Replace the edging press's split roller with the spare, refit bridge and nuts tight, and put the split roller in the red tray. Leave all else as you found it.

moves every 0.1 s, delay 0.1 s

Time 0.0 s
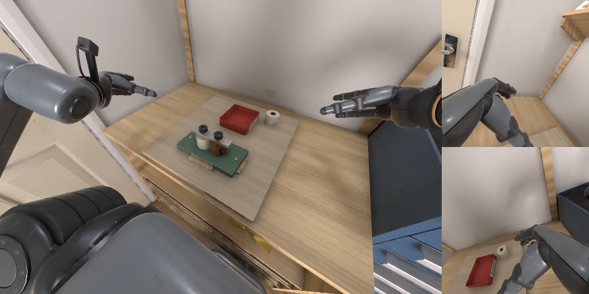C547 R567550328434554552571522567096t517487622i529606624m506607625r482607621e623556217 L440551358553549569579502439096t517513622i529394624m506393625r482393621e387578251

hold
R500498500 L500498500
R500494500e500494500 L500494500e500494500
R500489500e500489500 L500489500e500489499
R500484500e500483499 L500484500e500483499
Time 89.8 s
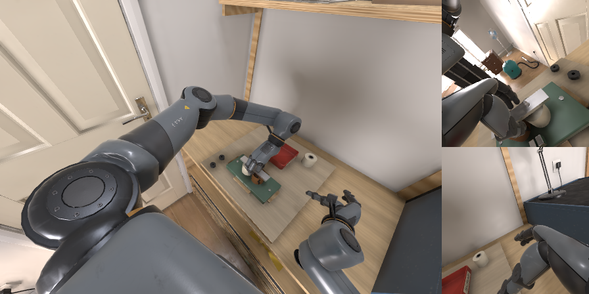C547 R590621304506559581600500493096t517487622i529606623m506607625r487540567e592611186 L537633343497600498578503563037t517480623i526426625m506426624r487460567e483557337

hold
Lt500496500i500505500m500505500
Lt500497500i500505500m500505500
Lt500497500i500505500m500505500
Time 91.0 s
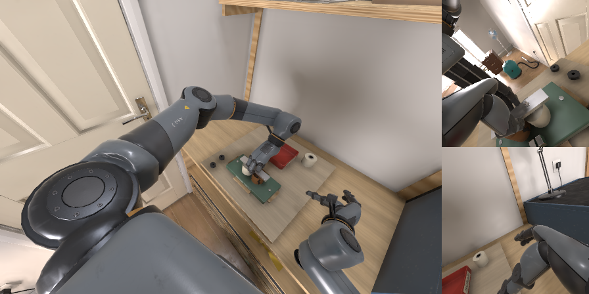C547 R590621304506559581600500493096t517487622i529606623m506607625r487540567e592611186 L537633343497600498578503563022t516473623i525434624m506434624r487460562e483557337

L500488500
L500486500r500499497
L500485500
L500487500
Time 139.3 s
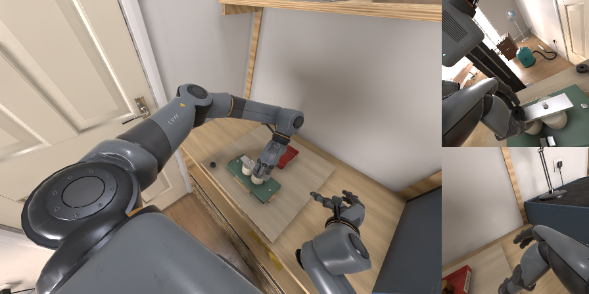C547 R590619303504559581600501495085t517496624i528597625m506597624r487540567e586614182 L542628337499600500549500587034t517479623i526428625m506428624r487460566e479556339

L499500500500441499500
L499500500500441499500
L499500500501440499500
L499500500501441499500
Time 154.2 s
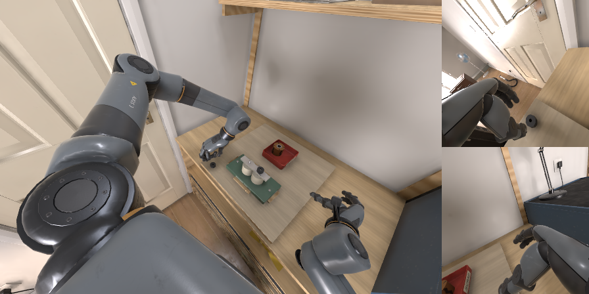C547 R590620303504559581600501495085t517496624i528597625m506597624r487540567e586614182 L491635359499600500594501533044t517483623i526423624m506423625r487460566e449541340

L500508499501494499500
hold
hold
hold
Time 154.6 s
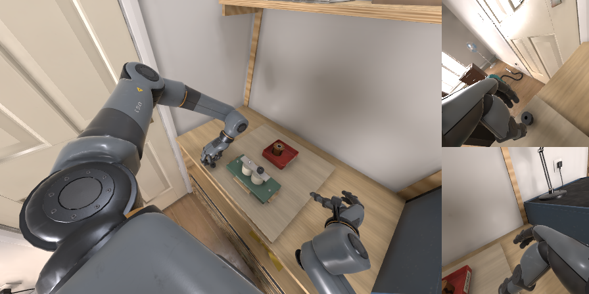C547 R590620303504559581600501495085t517496624i528597625m506597624r487540567e586614182 L491640359500600500590500543044t517483623i526423624m506423625r487460566e450544341

hold
L500508501t500498500i500502500m500502500
L499516501t500497500i500501500
L499518501t501488499i500506500m500506499r500500498
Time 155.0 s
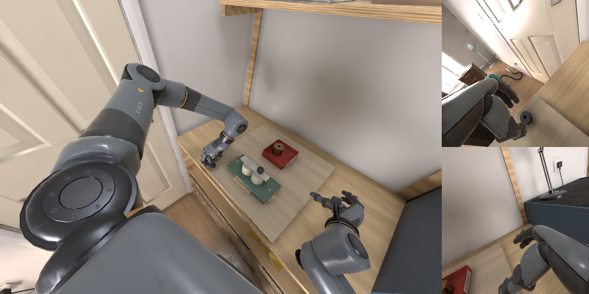C547 R590620303504559581600501495085t517496624i528597625m506597624r487540567e586614183 L491642360500600500590500543042t517482623i526424624m506424625r487460566e450545341

L500517501t500499500i500501500m500501500r500500501
L500515500500501500500t501489498i500506499m500506498r500500499
L499513499t499504500i500499500m500499500r500500501
L500507499500500500500t499504501
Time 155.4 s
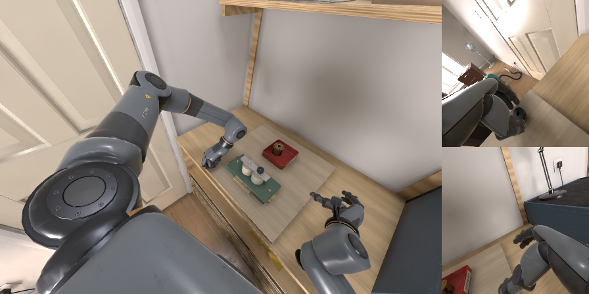C547 R590620303504559581600501495085t517496624i528597625m506597624r487540567e586614182 L491649360500600500591500542029t518474622i526428624m506429623r487460566e453549341

Li500498501
L500500500t500503501
hold
Lt500496500i500503500m500502501
Lt500494500i499506500m500504501
Lt500494500m500505500
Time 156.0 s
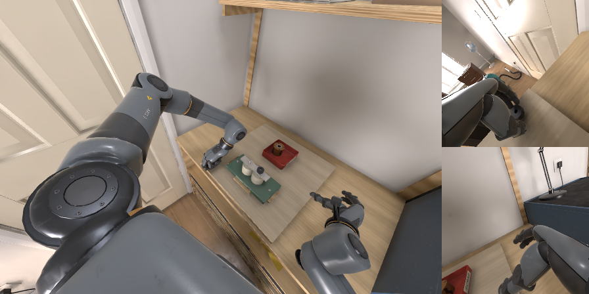C547 R590620303504559581600501495085t517496624i528597625m506597624r487540567e586614182 L491651360500600500591500542036t517479624i526427625m506427624r487460566e453551341

Lt500495500i499506500m500506500
Lt500495500i499506500m500506500
Lt500501500i500501500m500505500
hold
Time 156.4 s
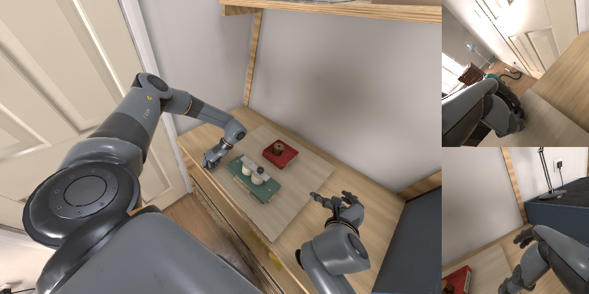C547 R590620303504559581600501495085t517496624i528597625m506597624r487540567e586614182 L491650360500600500591500542024t516474624i525433625m506433625r487460566e453550341

Lt501489497i500506498m500504498r500500499
Lt502480494i499511497m500506497r500500497
Lt502480495m500506497
L500498500t502482495m500507497r500500497
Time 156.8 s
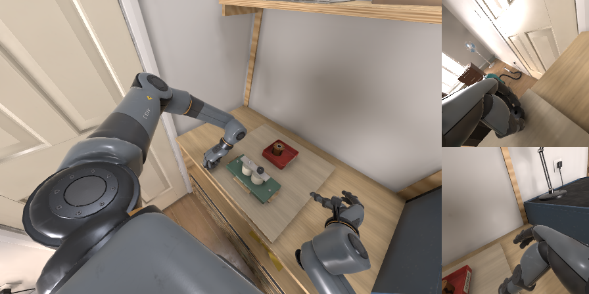C547 R590620303504559581600501495085t517496624i528597625m506597624r487540567e586614182 L491650360500600500591500542022t517473623i525434625m506435624r487460565e453550341

L500488500500499500500r500500497
L500476500500496500500t502484495r500500497
L500466500500487500500r500500497
L500458500500478500500
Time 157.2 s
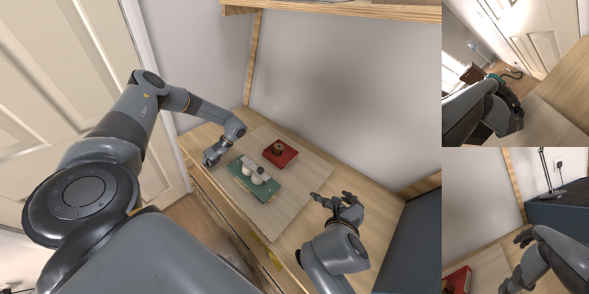C547 R590620303504559581600501495085t517496624i528597625m506597624r487540567e586614182 L491645360500600500589500545021t517472623i525434625m506435624r487460561e451548341

L502454500500472500500t502482495i499511497r500499497e486481496
L504455500500469500500t502480494i499512496m500508497
R500500500 L511466499500465500500t502478493i499514496m500509496
L519479497500462500500t503477493m500510496r500499499
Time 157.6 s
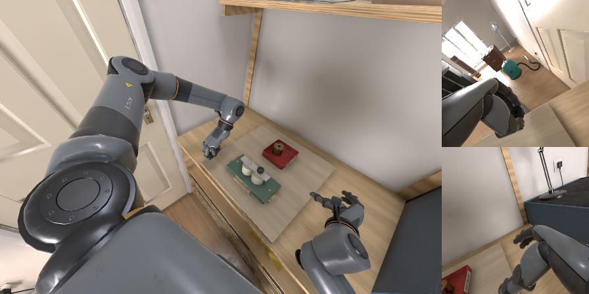C547 R590620303504559581600501495085t517496624i528597625m506597624r487540567e586614182 L492626360500600501566499576021t516472623i525434625m506435624r487459558e445540339

L525492496499460501500
L528499497500460500500r500499499
L529502496500460500500
L528502495500460500500
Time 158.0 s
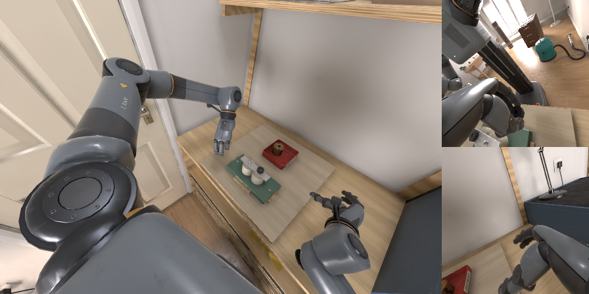C547 R590620303504559581600501495085t517496624i528597625m506597624r487540567e586614182 L502621358500600500512500599020t516472623i525434625m506436624r487458557e443542339

L529502495501460499500e489500497
L529501495501460499500e488496496
L529501496501460500500
L529502495501461500500
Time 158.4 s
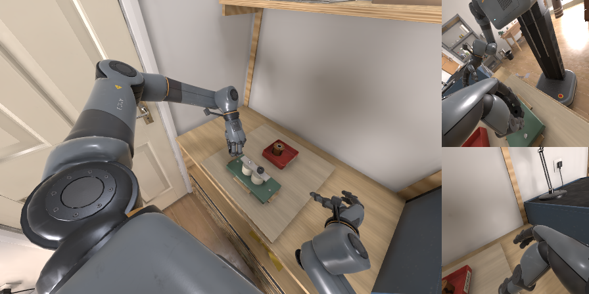C547 R590620303504559581600501495085t517496624i528597625m506597624r487540567e586614182 L514621356499600500454500589020t516472623i525434625m506436624r486457557e439542338

L528502495501462499500
L527501496501463499500
L523501496501468499500
L519502496501474499500
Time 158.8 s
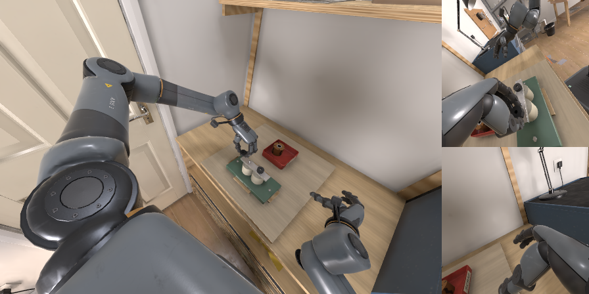C547 R590620303504559581600501495085t517496624i528597625m506597624r487540567e586614183 L526621355499600500413499549020t516472623i525434625m506436624r486457557e435540336

L513503498501482499500
L508505499500489500500
L504503499500495500500t503480494i499513496m500508497
Lt502484496i499511497m500506498
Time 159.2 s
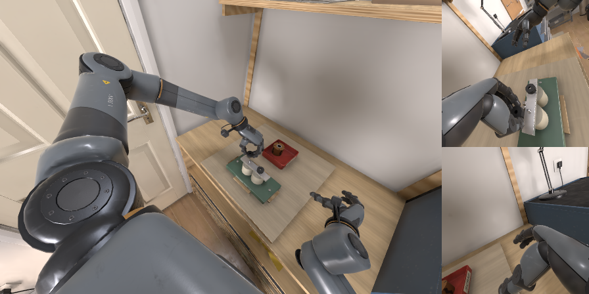C547 R590620303504559581600501495085t517496624i528597625m506597624r487540567e586614183 L532622354500600499402500522020t516472623i525434625m506436624r486457557e435538336

hold
hold
L499502492
L499504486
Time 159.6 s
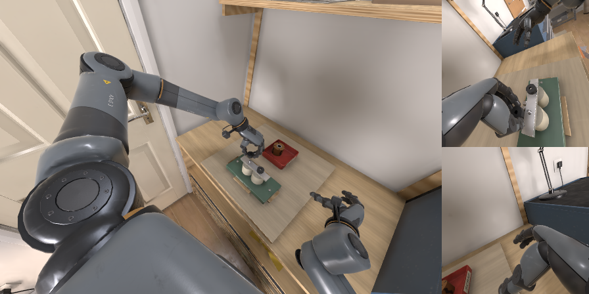C547 R590620303504559581600501495085t517496624i528597625m506597624r487540567e586614183 L533623354500600500402500520021t516472624i525434625m506436624r486457557e435538336

L499505489
L500505495
L500507498
L500507499
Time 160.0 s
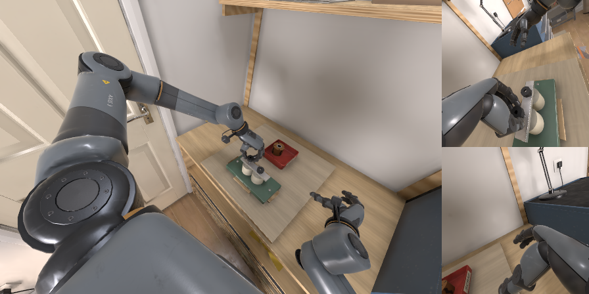C547 R590620303504559581600501495085t517496624i528597625m506597624r487540567e586614183 L532625350500600500402500520021t516472624i525434625m506436624r486457557e435538336

hold
hold
hold
L500500500
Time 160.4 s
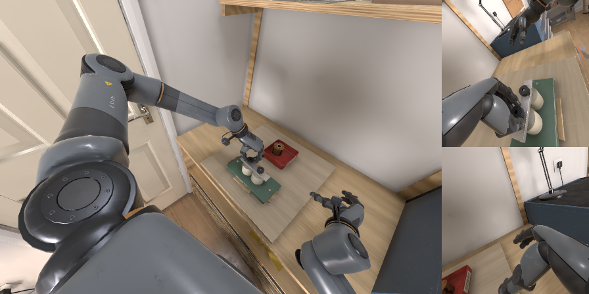C547 R590620303504559581600501495085t517496624i528597625m506597624r487540567e586614183 L532626349500600500402500520021t516472624i525434625m506436624r486457557e435539336

hold
L500502500
L500503500
L500504500
L500504500
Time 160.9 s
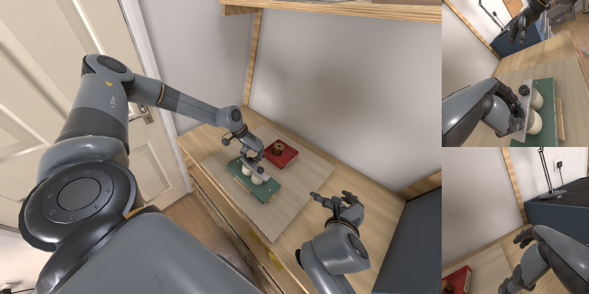C547 R590620303504559581600501495085t517496624i528597625m506597624r487540567e586614183 L532627349500600500402500521021t516472624i525434625m506436624r486457557e435539336

L500502500500505500500
L500501500500513500500t503480494i499512496
L500502500500531500500t503478493i499513496m500507497
L500502500500549500500t503476492i499514496m500508497e528515510
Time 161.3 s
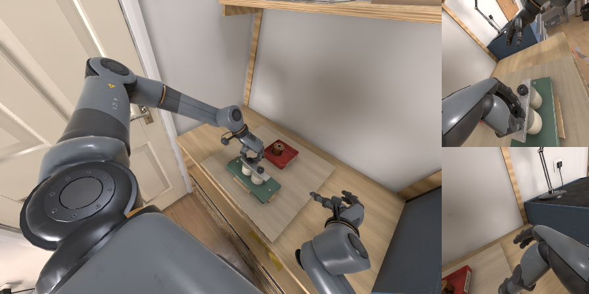C547 R590620303504559581600500495085t517496624i528597625m506597624r487540567e586614183 L533628350500600500404500529021t516473624i525435625m506436624r486457557e436541337

L500501500500558500500
L501501500500561500500
L501501500499561500500
L501501500500560501500
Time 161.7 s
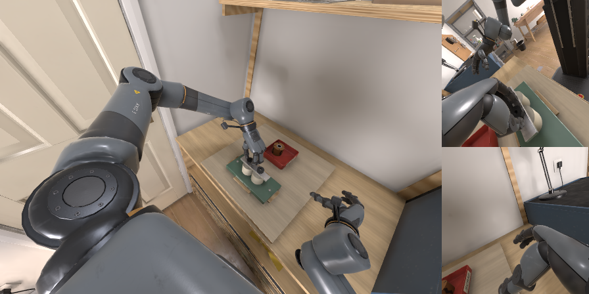C547 R590620303504559581600500495085t517496624i528597625m506597624r487540567e586614182 L533628349501600501454500589020t516472623i525435625m506436624r486457557e451547341

L501501499500560501500
L501501499500560501500e548497494
L501501499500560500500
L501501499500561500500
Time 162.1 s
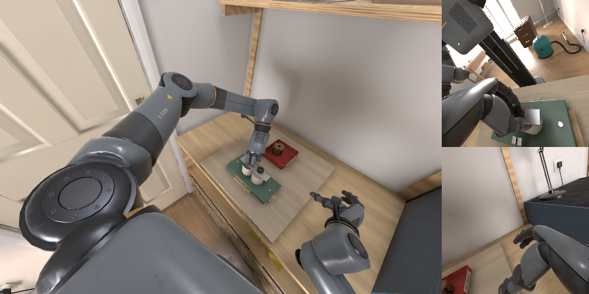C547 R590620303504559581600500495085t517496624i528597625m506597624r487540567e586614182 L533628349501600500541500591020t517472623i525435625m506436624r486457557e473549340

L500501499500561501500
L500501499501560501500
L500501499500560500500e509474494
L500501499500560500500
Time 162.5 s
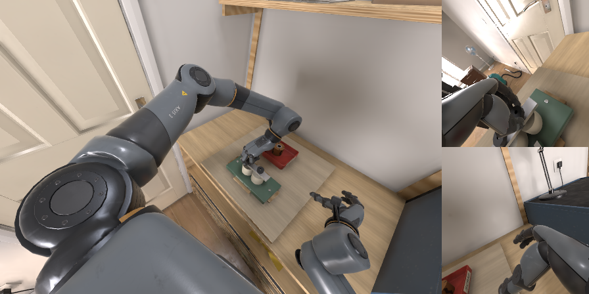C547 R590620303504559581600501495085t517496624i528597625m506597624r487540567e586614183 L533628349500600500597500525020t517472623i525434625m506436624r486457557e483543337

L500501499500560500500
L500501500500561500500
L500501500500561500500
L499500500499560500500
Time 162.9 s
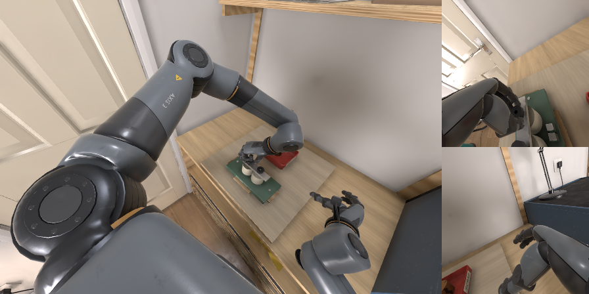C547 R590620303504559581600501495085t517496624i528597625m506597624r487540567e586614183 L533628349500600500580500440020t517472623i525434625m506436624r486457557e481532336

L499500500499560500500e469477499
L500501500500559500500
L500500500500559500500
L499500500499559500500
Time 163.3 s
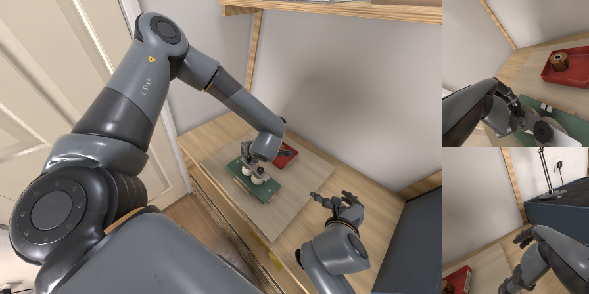C547 R590620303504559581600501495085t517496624i528597625m506597624r487540567e586614183 L533628349500600500502500400020t517472623i525434625m506436624r486457556e468522336

L499500500499558500500e461489494
L500500500499555500500
L500500500499535500500
L500500500499512499500
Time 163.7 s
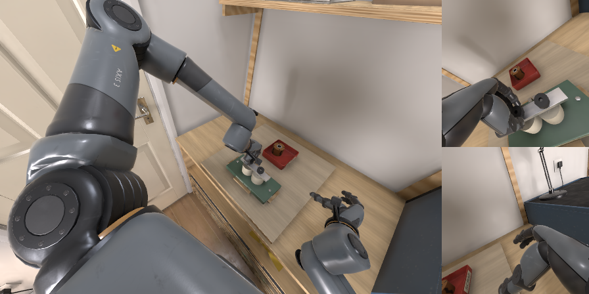C547 R590620303504559581600500495085t517496624i528597625m506597624r487540567e586614182 L533628349499600501425500434020t516472623i525434625m506436624r486457557e453517333

L500500500t502480494m500507498
L500500500500500500500t502483495i499512496m500505498
Lt501484495
Lm500505498
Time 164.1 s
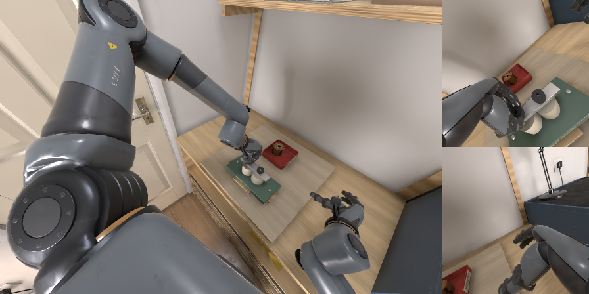C547 R590620303504559581600501495085t517496624i528597625m506597624r487540567e586614182 L533628349500600500418501443020t516472623i525434625m506436624r486457556e452516333

Lt501487497i499510498m500504499
Lt501495499i500503499m500502500
L500500499500499500500t501500500i500499500m500499500e498501500
Lt500501500i500499500m500499500e495505501
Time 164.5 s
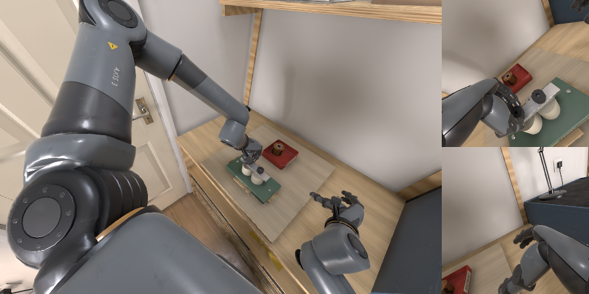C547 R590620303504559581600501495085t517496624i528597625m506597624r487540567e586614182 L533628349500600500418500442022t516473624i525434625m506435625r486457556e452516333

L500500499499499500500t500501500i500498500m500498500e494507502
L501500500499496500500t500502500i500498500m500498500e492510504
L501500500500490500500t500505500i500495500m500495500r500500501e492513505
L500500500500471501500t501505500m500495500r500501505
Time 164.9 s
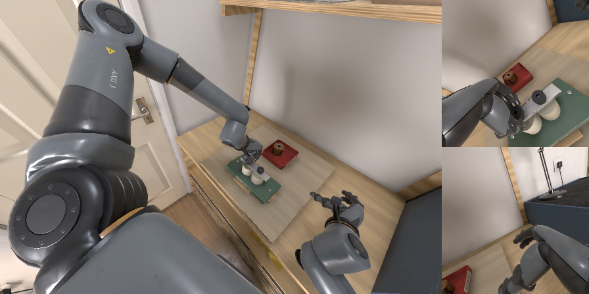C547 R590620303504559581600501495085t517496624i528597625m506597624r487540567e586614182 L533628349500600500421500438027t516475624i525431625m506433625r486457557e449519334

L500500500500452501500t501503500i500498500r500503506
L501500500501443500500t501500500r500502507
L502500500502440500500t500499500r500501505e548510505
L502500501502440501500
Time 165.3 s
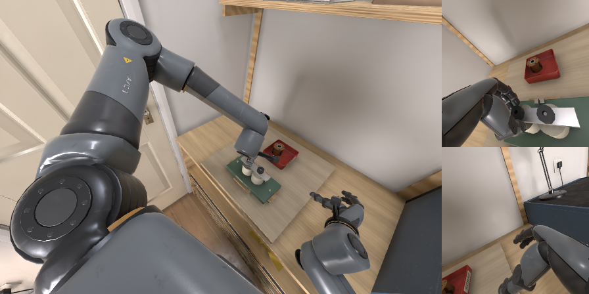C547 R590620303504559581600500495085t517496624i528597625m506597624r487540567e586614183 L533629349501600499480499402034t517479624i526428625m506428625r487460564e456525337

L501500500501440501500r500500502
L499501500501440501500
L499500500501440501500e533519498
L500500500500441500500
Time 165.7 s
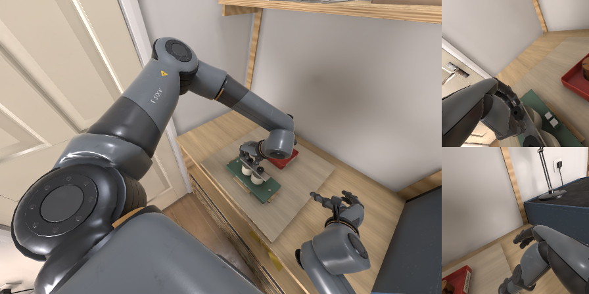C547 R590620303504559581600500495085t517496624i528597625m506597624r487540567e586614183 L533629349500600500565500424034t517478624i526428625m506428625r487460566e474532338

L501500500500441500500
L500501500500441500500
L500500500500441500500
L499500500500441500500e499519502
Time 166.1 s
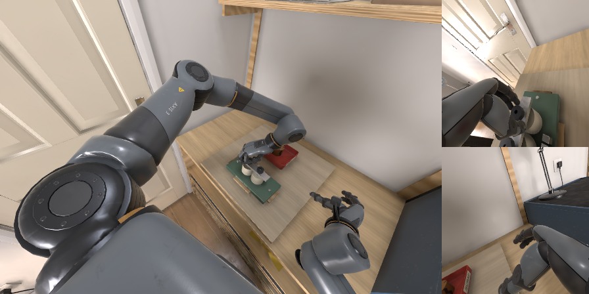C547 R590620303504559581600501495085t517496624i528597625m506597624r487540567e586614183 L533629349500600500600500503034t517478624i526428625m506428625r487460566e482542338

Re501500501 L499500501501441500500
L500500501501441500500
L499500500500441500500
L499501500500441500500e462513507
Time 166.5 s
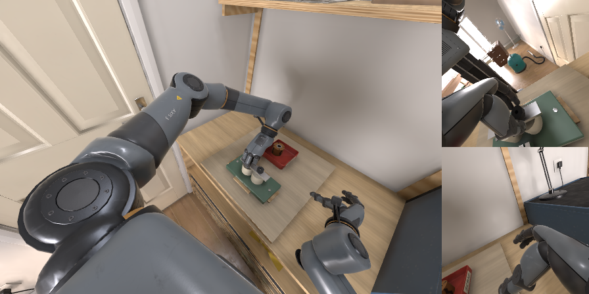C547 R590620303504559581600501495085t517496624i528597625m506597624r487540567e586614183 L533628349500600500560500580034t517478624i526428625m506428625r487460566e478549339

L499500501501441500500
L499500500501441499500
L499499500501441499500
L499499500501441499500
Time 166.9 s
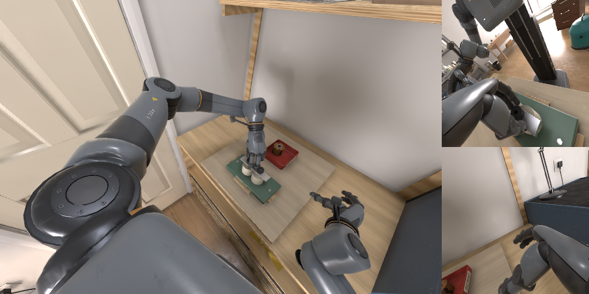C547 R590620303504559581600501495085t517496624i528597625m506597624r487540567e586613182 L533629349499600500475500597034t517478624i526428625m506428625r487460566e460553341

L500500499501441499500
L501500499501441499500
L500500499501443499500
L500499498501463499500
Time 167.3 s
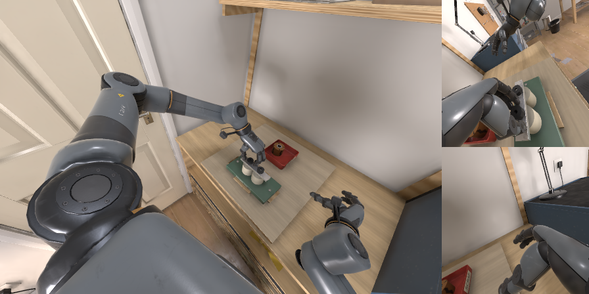C547 R590620303504559581600501495085t517496624i528597625m506597624r487540567e586613182 L533629350499600500409499542034t517478624i526428625m506428625r487460566e438549338

L501498498501486498500
hold
hold
L499499500500501500500t500497500i500504500m500503500
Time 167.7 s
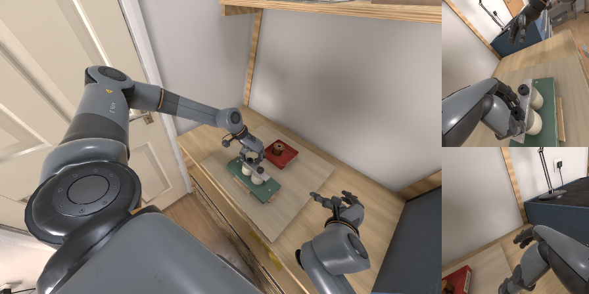C547 R590620303504559581600501495085t517496624i528597625m506597624r487540567e586613182 L533628349500600500402500520034t517478624i526428625m506428625r487460566e433544336

L499499499t500495500i499507500m500506500
Lt500495500
L500500500500501500500t500495500i499507500m500506500
Lt500501500i500502500m500506500
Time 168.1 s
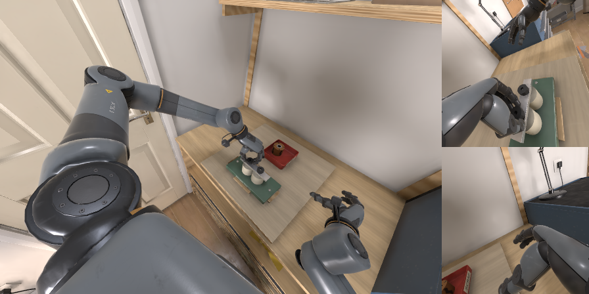C547 R590620303504559581600500495085t517496624i528597625m506597624r487540567e586614183 L533628349500600500402500521025t517475624i525434625m506434625r487460566e433544336

L500500500500502500500m500506500
L500501500500505500500t501492498i499507498m500503498
L499501500500511501500t502480494i499512496m500507496r500499498
L499501500500530501500t503470490i499517494m500511494r500500497
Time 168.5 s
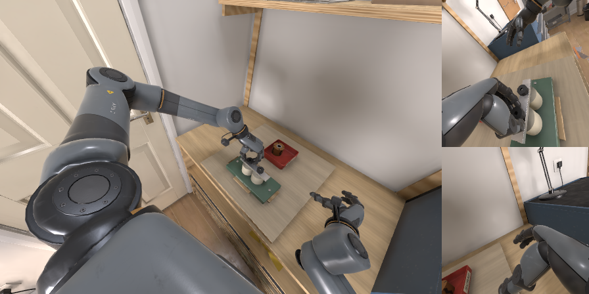C547 R590620303504559581600501495085t517496624i528597625m506597624r487540567e586614183 L533628349500600500404500527022t517475624i525435625m506437625r487460566e433545336

L500500500500549500500t502473491i499516495r500500497
L500500500499558499500t503473491i499517495r500500497
L500500500500560500500t504471490i499518494m500513495r500500497
L500500500500560500500t504471489r500500497
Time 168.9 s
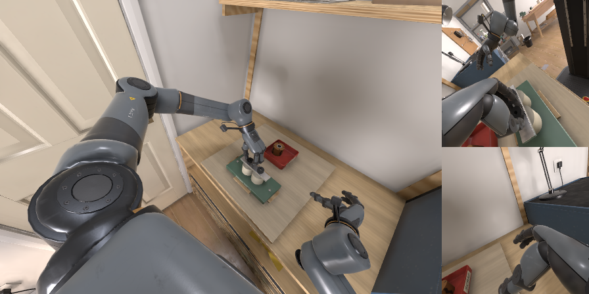C547 R590620303504559581600500495085t517496624i528597625m506597624r487540567e586614182 L533628349500600500445501584020t516472623i525435625m506437624r487460562e444552340

L500500500500559500500r500500497
L501500500500559500500e552498498
L501500500501560500500r500499497
L501500499501560501500
